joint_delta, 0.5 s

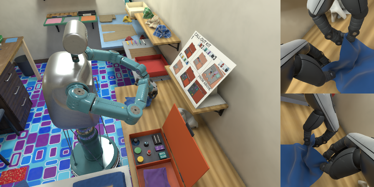R joints 74 18 -79 89 45 -65 43, 547 3 84, -3 0 -100, 87 50 -3, 0, tips 17 45 122, 23 56 124, 4 55 124. L joints 68 31 -74 86 57 -52 32, 564 79 48, -12 -15 -98, -89 45 4, 0, tips 16 -42 123, 21 -57 125, 4 -57 124. Torso joints 297. Base. Camera 234 -949 1012, 17 73 -66, 97 -23 0

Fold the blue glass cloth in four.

R492524511544499500517500t501519491i497484493m500495498 L511552504596502474490500t500491497i500507498m500502499 B500500500
